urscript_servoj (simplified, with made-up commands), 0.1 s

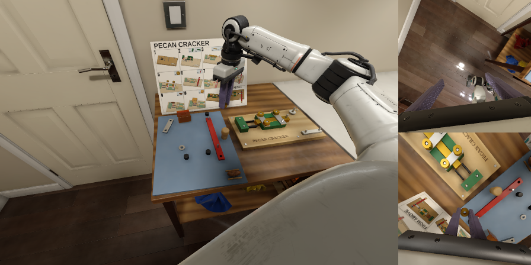R joints 84 52 -71 74 -98 102 2, 539 -386 84, 1 0 -100, -33 94 0, 24. L joints 146 73 -123 118 113 -102 62, 347 350 190, 0 0 -100, 33 -94 0, 128. Torso joints 324. Base. Head -29 46. Camera 140 -39 445, 61 -34 -72, -49 -87 0
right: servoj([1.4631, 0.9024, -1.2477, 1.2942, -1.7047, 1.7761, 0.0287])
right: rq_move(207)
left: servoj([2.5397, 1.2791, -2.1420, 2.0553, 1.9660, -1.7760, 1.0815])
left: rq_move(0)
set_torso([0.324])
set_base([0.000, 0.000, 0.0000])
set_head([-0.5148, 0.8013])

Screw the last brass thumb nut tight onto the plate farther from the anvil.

right: servoj([1.4814, 0.9816, -1.2380, 1.3490, -1.6735, 1.8128, -0.3483])
right: rq_move(235)
set_base([0.000, 0.000, -0.0001])
